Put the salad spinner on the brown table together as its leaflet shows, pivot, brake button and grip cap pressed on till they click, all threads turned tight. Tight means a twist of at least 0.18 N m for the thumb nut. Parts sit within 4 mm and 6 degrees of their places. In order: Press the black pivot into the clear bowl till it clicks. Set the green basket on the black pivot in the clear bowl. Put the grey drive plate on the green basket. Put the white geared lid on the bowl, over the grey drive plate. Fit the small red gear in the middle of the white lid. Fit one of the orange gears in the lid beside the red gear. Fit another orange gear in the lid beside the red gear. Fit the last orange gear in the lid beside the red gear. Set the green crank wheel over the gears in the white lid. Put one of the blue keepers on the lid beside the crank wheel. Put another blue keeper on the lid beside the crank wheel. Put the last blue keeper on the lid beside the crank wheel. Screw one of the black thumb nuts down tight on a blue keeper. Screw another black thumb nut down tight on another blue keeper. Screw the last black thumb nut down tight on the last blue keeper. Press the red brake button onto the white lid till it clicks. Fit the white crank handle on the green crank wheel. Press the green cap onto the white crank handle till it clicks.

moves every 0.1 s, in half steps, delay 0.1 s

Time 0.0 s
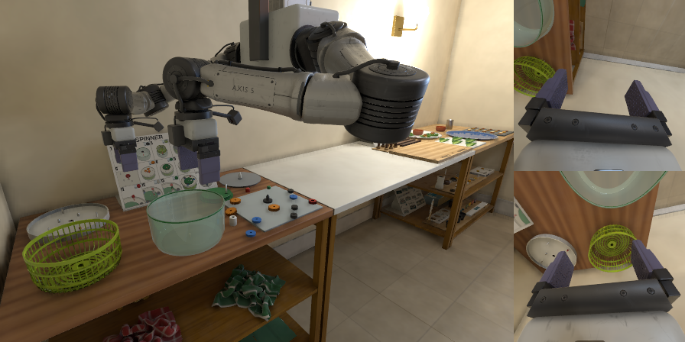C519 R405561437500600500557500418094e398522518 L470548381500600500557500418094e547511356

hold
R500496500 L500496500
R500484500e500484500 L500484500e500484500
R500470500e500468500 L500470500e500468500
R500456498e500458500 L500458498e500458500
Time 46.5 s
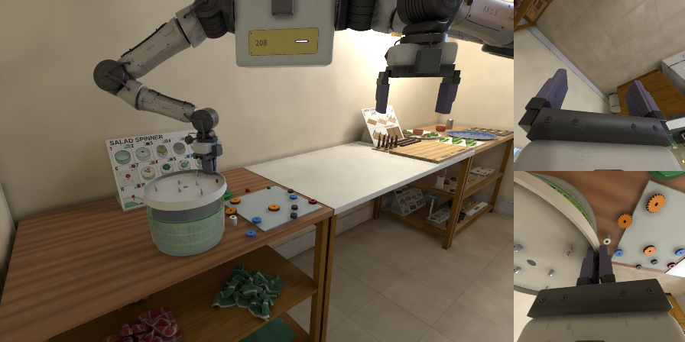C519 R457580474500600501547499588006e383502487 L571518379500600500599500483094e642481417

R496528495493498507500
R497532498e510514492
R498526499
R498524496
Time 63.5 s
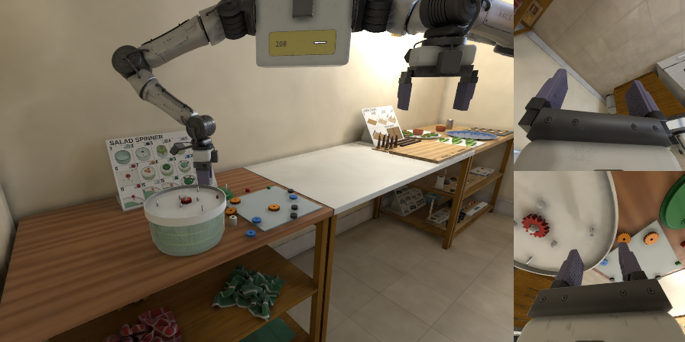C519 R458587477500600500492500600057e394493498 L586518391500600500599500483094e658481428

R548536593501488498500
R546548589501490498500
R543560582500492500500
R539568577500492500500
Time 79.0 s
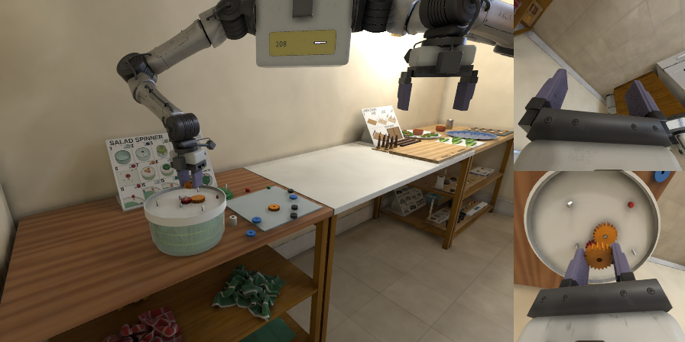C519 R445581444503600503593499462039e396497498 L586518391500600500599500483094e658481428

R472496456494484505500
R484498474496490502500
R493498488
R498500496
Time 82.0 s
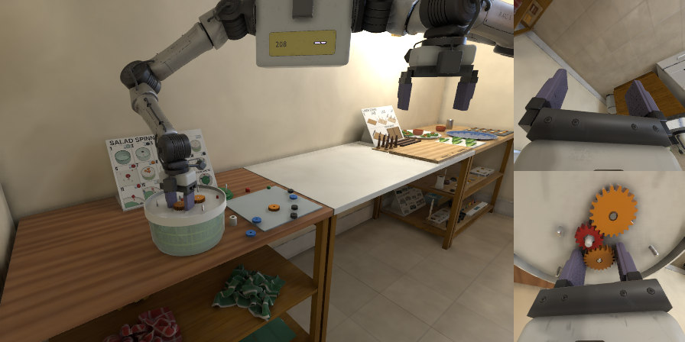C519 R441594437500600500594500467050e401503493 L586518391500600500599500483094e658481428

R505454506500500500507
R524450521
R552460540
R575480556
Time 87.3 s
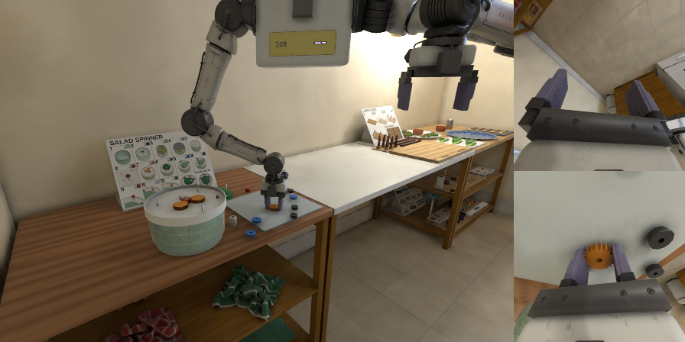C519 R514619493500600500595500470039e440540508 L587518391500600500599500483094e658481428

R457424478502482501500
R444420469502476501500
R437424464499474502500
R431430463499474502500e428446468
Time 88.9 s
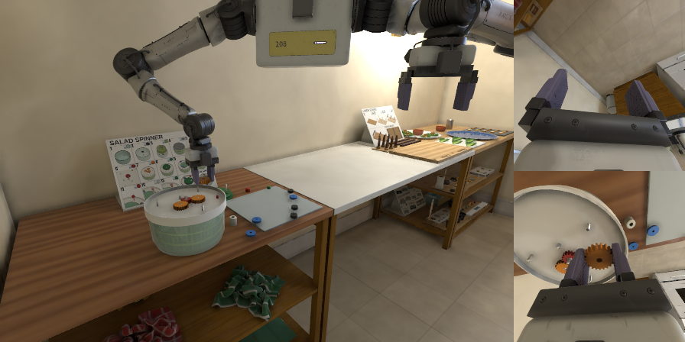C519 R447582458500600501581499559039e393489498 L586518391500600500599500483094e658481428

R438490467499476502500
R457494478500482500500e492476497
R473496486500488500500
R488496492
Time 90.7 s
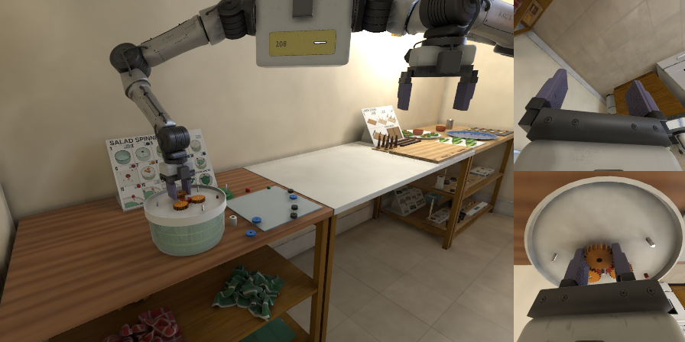C519 R436593452500600500569500572039e394491495 L586518391500600500599500483094e658481428

R500510500
hold
hold
R500504500498500499510
hold
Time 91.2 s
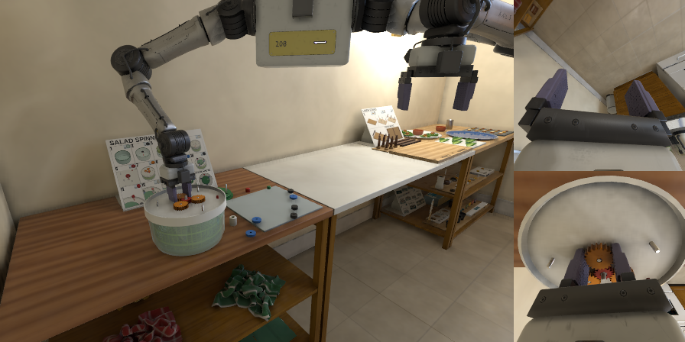C519 R436594453500600500569500572039e395491495 L586518391500600500599500483094e658481428

hold
hold
hold
hold
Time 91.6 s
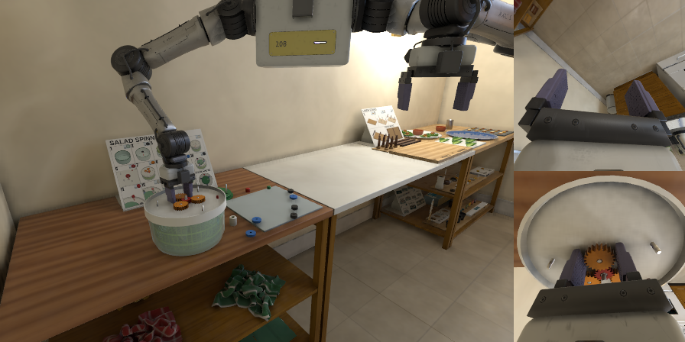C519 R436594452500600500569500572049e395492495 L586518391500600500599500483094e658481428

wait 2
R500476500
R502450504500500500477
R507438522500506500500
R516444547500514500500
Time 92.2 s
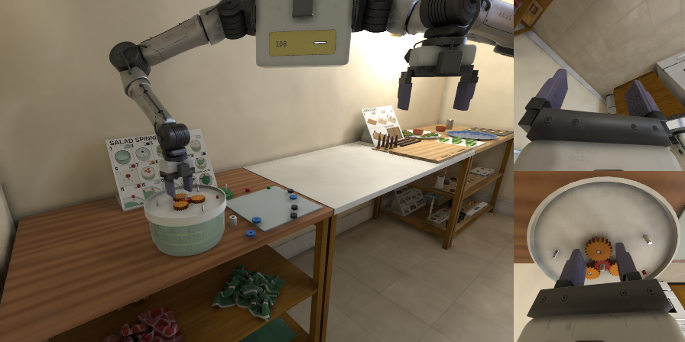C519 R437584456500600499572500570049e392487498 L586518390500600500599500483094e658481428

R525476573500522500500
R531512589501528498500
R536530600501530498500
R536532600500530500500e504518527
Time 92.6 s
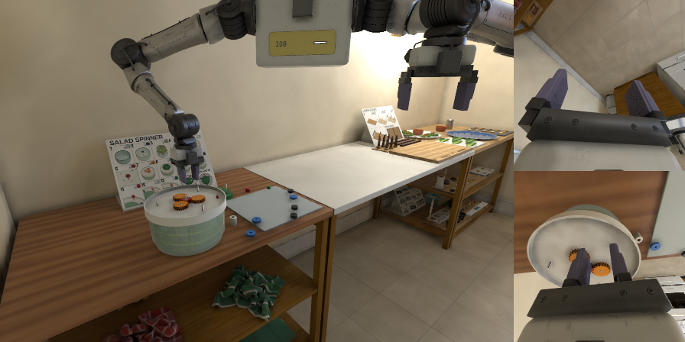C519 R443585472500600500583500556026e391486507 L587518391500600500599500483094e658481428

R535530598500530500500
R536530597500530500500
R536530600500530500500
R535532598500530500500
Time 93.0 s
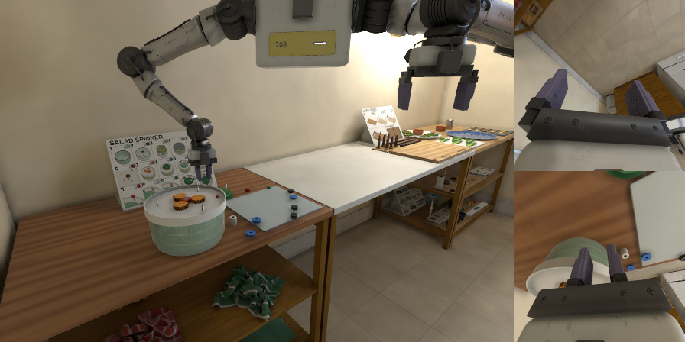C519 R452593496500600499594500533026e393491513 L586518391500600500599500483094e658481428

R533532597501530498500
R534530596501530498500
R536532597500532500500
R534534593502532501500e525538534
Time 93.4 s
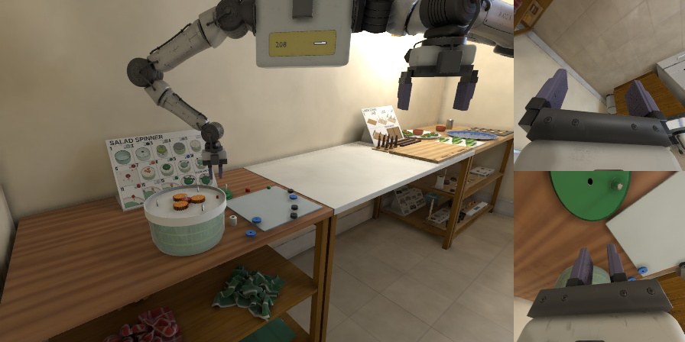C519 R459600517500600500599500510026e397499522 L586518391500600500599500483094e658481428

R529534582502526501500e525534527
R522532563500516500500
R516526545500510500500
R509518526500506500500
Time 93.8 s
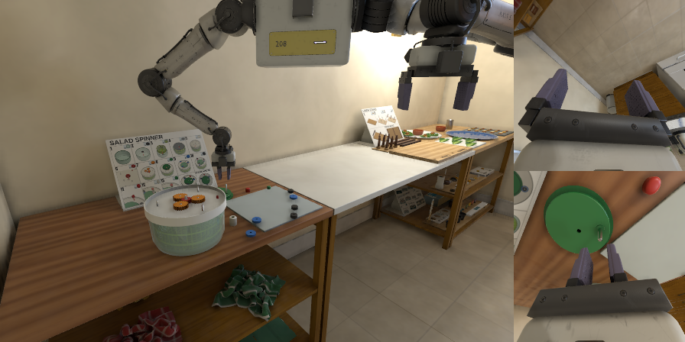C519 R463606529500600500600500499026e402505527 L587518391500600500599500483094e658481428

R503508509
hold
hold
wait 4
R498522496500506500500
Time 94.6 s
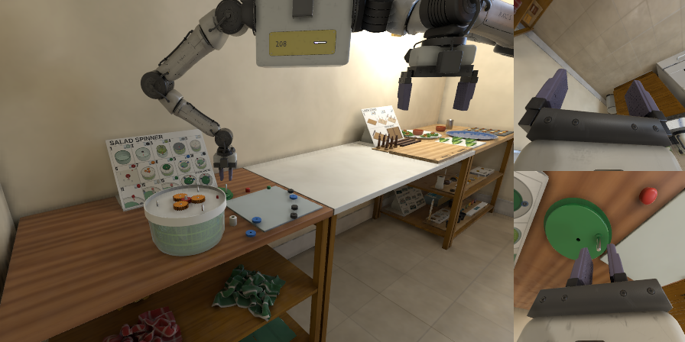C519 R464607530500600500600500498026e403506528 L586518391500600500599500483094e658481428

R496544492500512500500
R497556493
R499554497
R500542500
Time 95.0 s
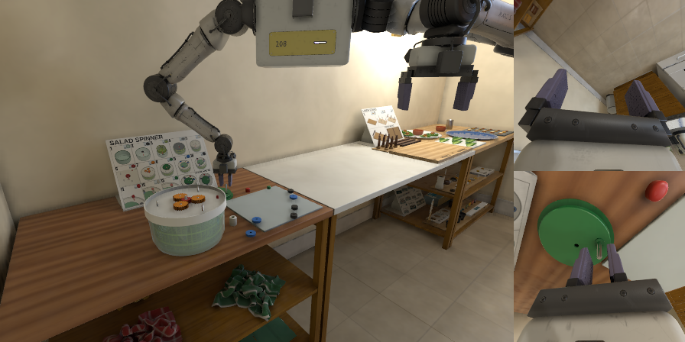C519 R463616529500600500600500493026e407512528 L586518391500600500599500483094e658481428

R500528500
R500514500
hold
hold
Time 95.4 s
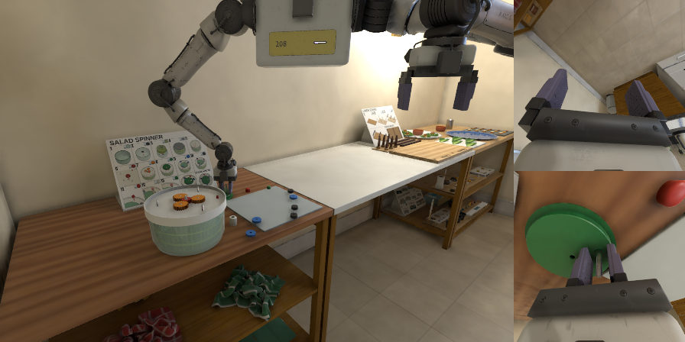C519 R463621529500600500600500493026e409514528 L586518391500600500599500483094e658481428

R498500499500500500474
hold
R500500500
hold
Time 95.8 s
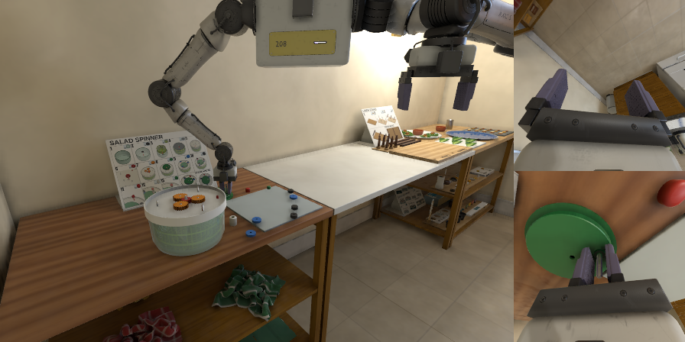C519 R463621529500600500600500493012e409514528 L586518391500600500599500483094e658481428

hold
hold
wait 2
R498476499e487488494
R498450496500502500500
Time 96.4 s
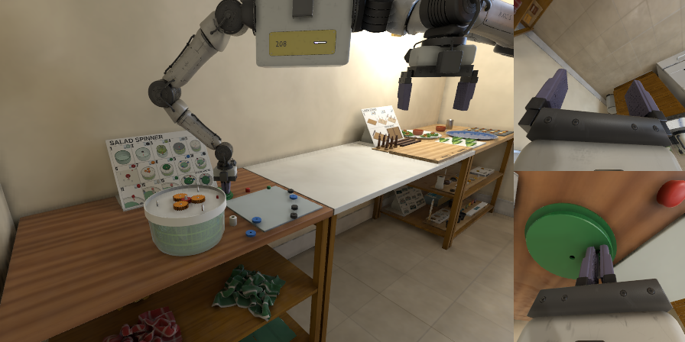C519 R463620529500600500600500493007e408513527 L587518391500600500599500483094e658481428

R494426484500506500500
R495412472500512500500
R493408457500516500500
R490412447500518500500
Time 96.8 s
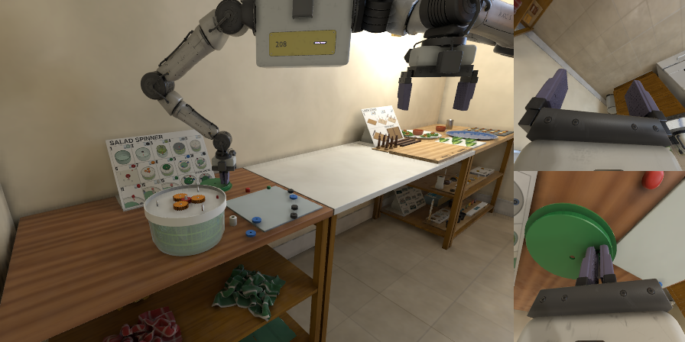C519 R462602524500600500599500485007e400502527 L586518391500600500599500483094e658481428

R488418436500520500500
R486426428500522500500e472454476
R484440417500530500500e478462473
R483456408500536500500e486474474
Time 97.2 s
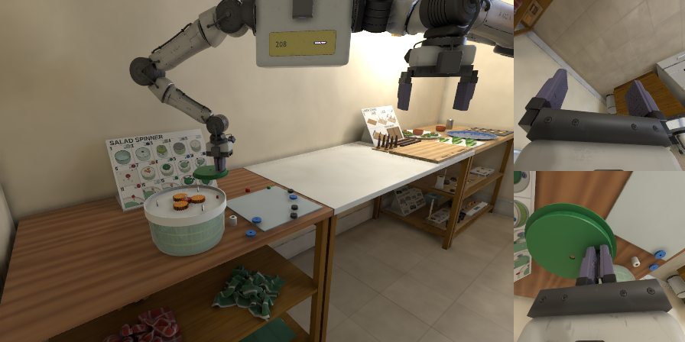C519 R460587511500600500596500471007e394492523 L586518391500600500599500483094e658481428

R483472401500538500500e492488473
R482484398499538502500e497500469
R482490396499540502500
R480492397500538500500
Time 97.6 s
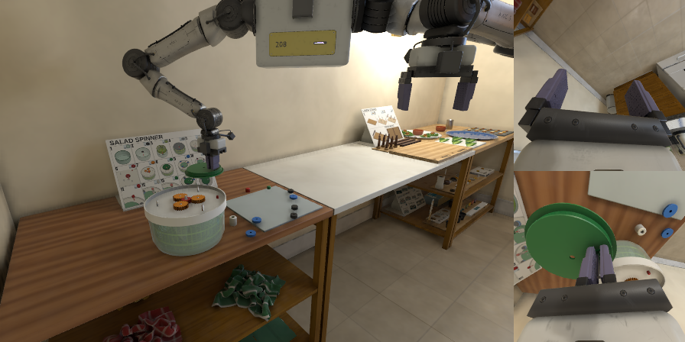C519 R455581487500600500581500442007e393491516 L586518391500600500599500483094e658481428

R479494396500538500500
R482494396498538499500
R480494397499538502500
R480494397499538502500
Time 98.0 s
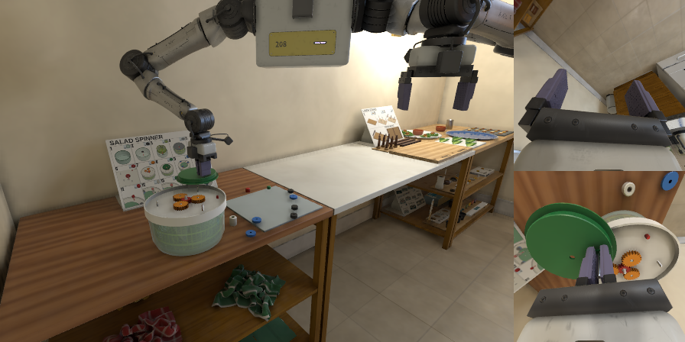C519 R451580467501600500564500423007e394495509 L586518391500600500599500483094e658481428

R482492398500536500500e513518453
R483492401500536500500e514516451
R483494411500532500500
R488496429500526500500
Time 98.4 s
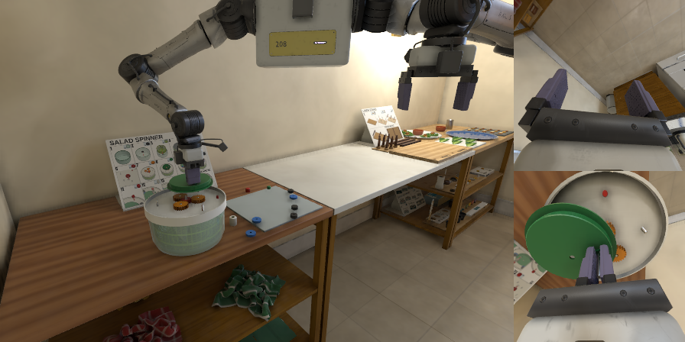C519 R447579445500600500541500409007e397499499 L586518391500600500599500483094e658481428

R491496453499518502500
R493496471499510502500
R496500488
R498500496500502500500
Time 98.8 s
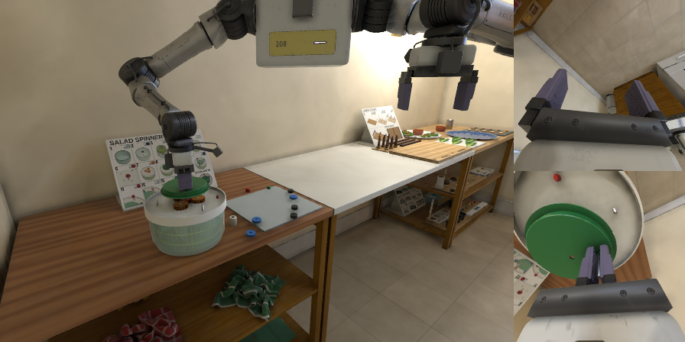C519 R446578436500600500529500404007e399501495 L586518391500600500599500483094e658481428

R500500500
hold
hold
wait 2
R502504501501494498500
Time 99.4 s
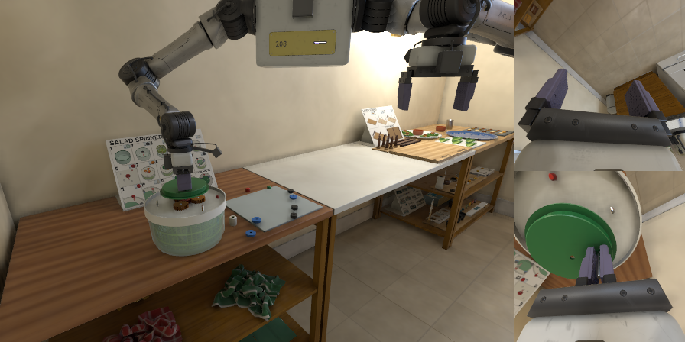C519 R446578436500600500529500404007e399501495 L586518391500600500599500483094e658481428

R504510501499488497500
R506516499
R504522501500496500500
R503524502
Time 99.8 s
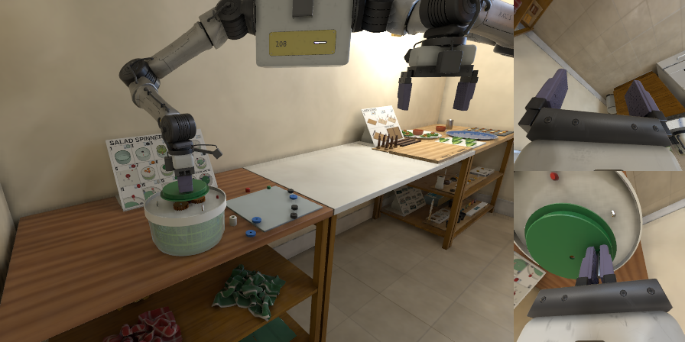C519 R446582436501600500534499406007e400502495 L586518391500600500599500483094e658481428

R502524501
R498524499
R498522499
R500520500
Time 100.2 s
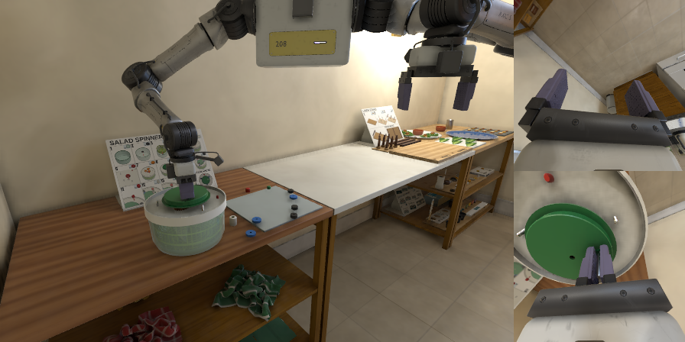C519 R446587436501600500535500406007e402505495 L586518391500600500599500483094e658481428

R502516501
R500510500
hold
hold
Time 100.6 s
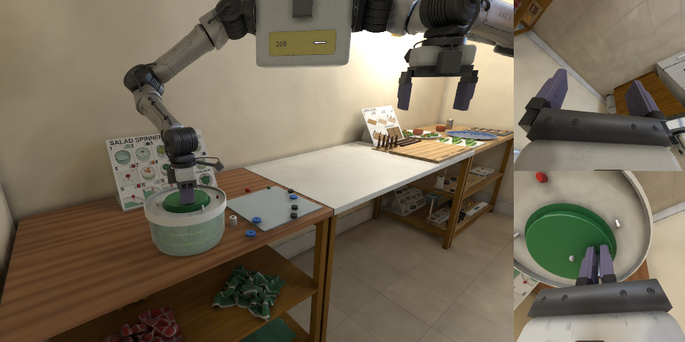C519 R447589436500600500535500406007e403506494 L586518391500600500599500483094e658481428

hold
R500502500501500498513
hold
hold
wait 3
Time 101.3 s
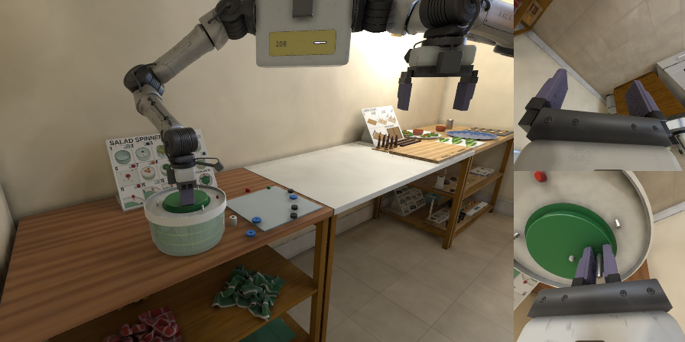C519 R447589436501600500535500406020e403506494 L586518391500600500599500483094e658481428

hold
hold
R500476500
R502450501498500499528
R505426506e475464505
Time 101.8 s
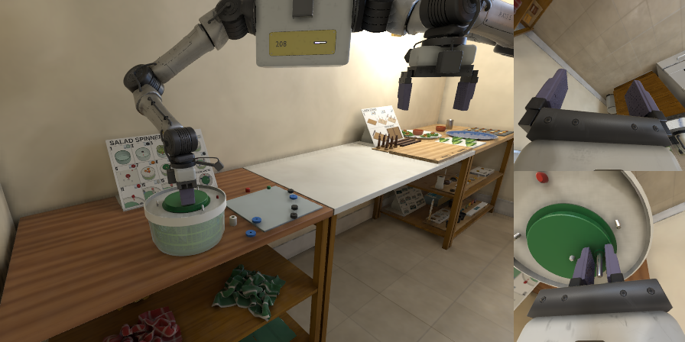C519 R447584436501600500535499406020e401504495 L587518391500600500599500483094e658481428

R518422517e478464504
R542458538
R564502558502500501500
R578530570
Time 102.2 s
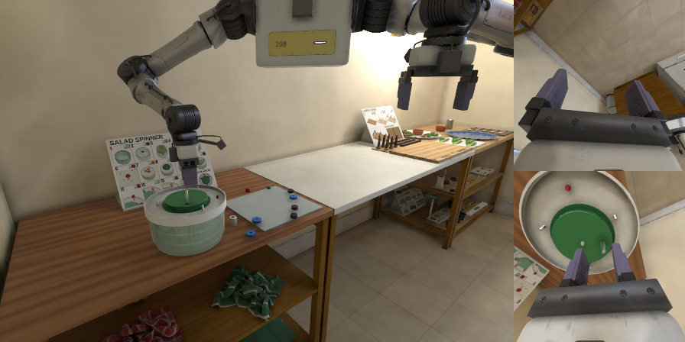C519 R455575444501600500535500406048e399501497 L586518391500600500599500483094e658481428

R576534569
R573536567
R573536567
R575536568e535548512
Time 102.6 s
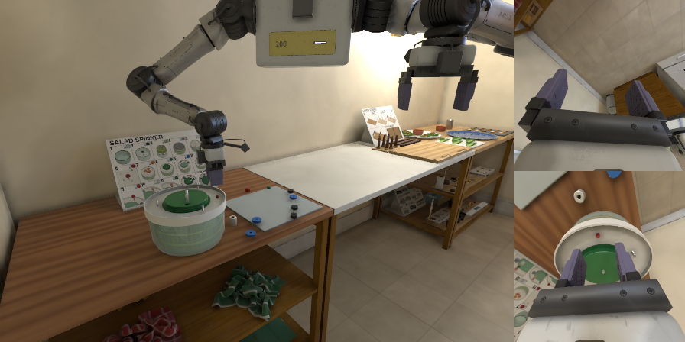C519 R471583458501600500535500406048e406512501 L586518391500600500599500483094e658481428

R575534568e537548513
R573534567e544550518
R575534568e548550523
R572534568e551550525
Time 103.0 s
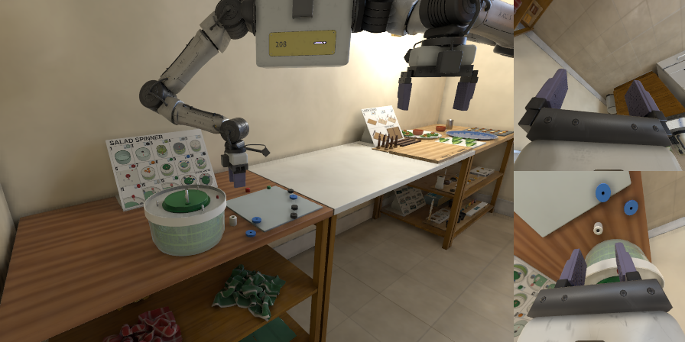C519 R487590473501600500535500406048e415522504 L586518391500600500599500483094e658481428

R573534567e554548524
R573536567e557546527
R575536568e560544529
R574534569e562540530
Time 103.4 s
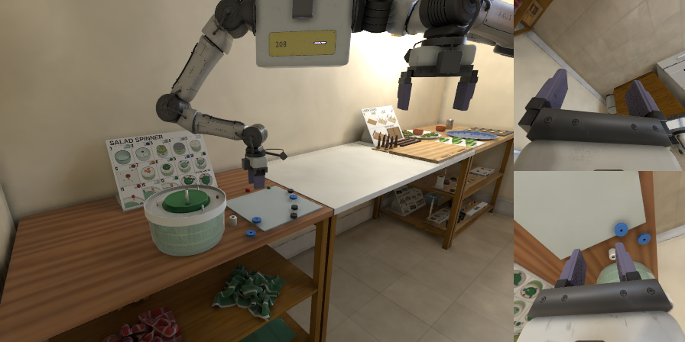C519 R501597486501600500535500406048e427532510 L586518391500600500599500483094e658481428

R572534568e564538531
R573534567499502502500e565534532
R573534567e568532532
R573534567500500500500e568526532
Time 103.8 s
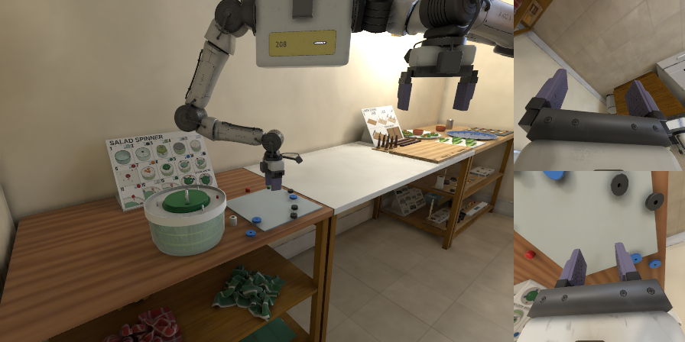C519 R517605500500600500534500406048e441540517 L586518391500600500599500483094e658481428

R570534564e567524533
R561528556e560518529
R551522547e551512535
R535514531e537504538
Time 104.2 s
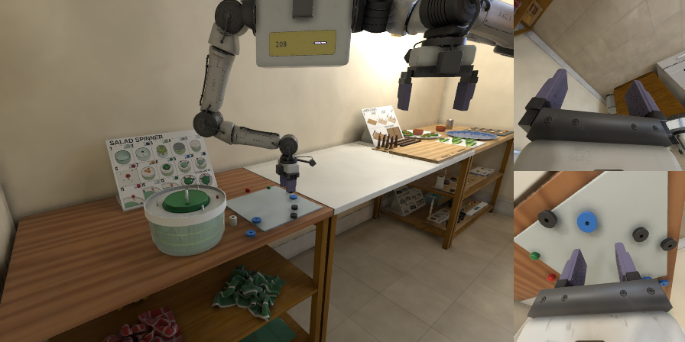C519 R533612514500600500534500406048e454544524 L587518391500600500599500483094e658481428

R521510522e525502531
Re512500515
R502502501
R501500498
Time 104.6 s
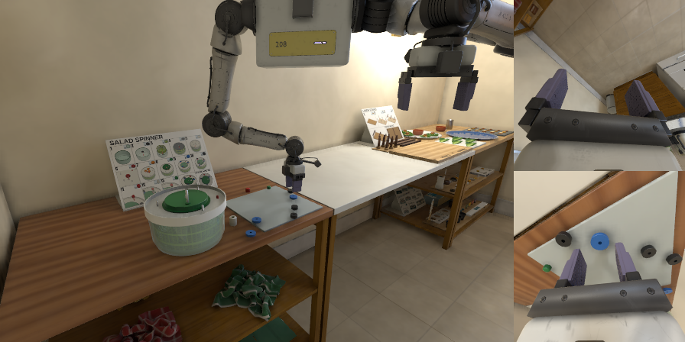C519 R535613517500600500534500406048e458544528 L586518391500600500599500483094e658481428

hold
hold
hold
hold
R500516500
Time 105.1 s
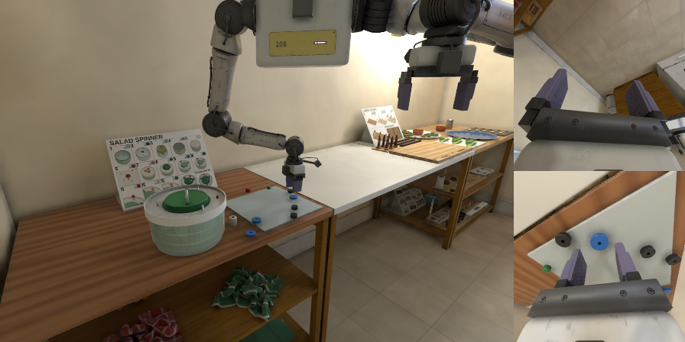C519 R536613517500600500534500406048e458544528 L586518391500600500599500483094e658481428

R500532500
R500538500
R500536500
R500528500
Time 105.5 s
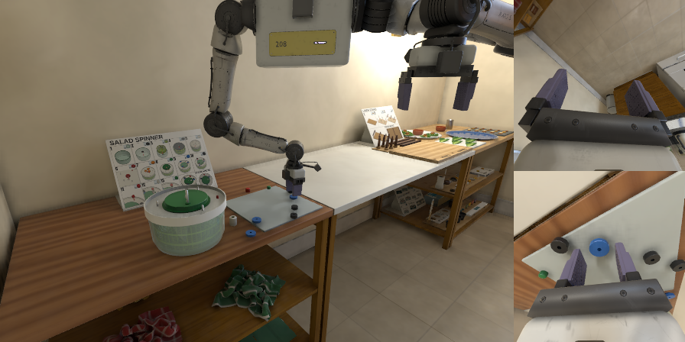C519 R536621517500600500534500406048e460545528 L586518391500600500599500483094e658481428

R502516501
R500508500
hold
hold
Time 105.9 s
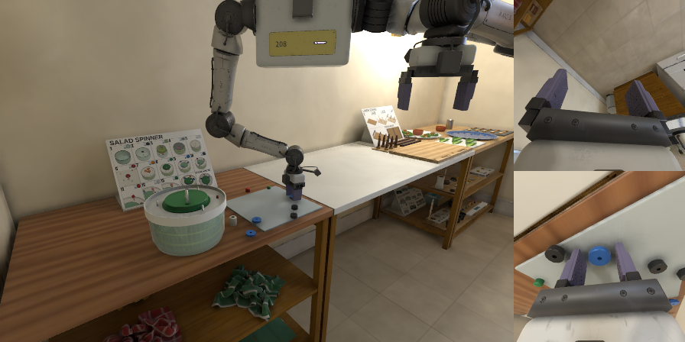C519 R536623517500600500534500406048e461545528 L586518391500600500599500483094e658481428

R500500500500500500460
R500500500500500500460
R500500500500500500460
hold
R500500500500500500460
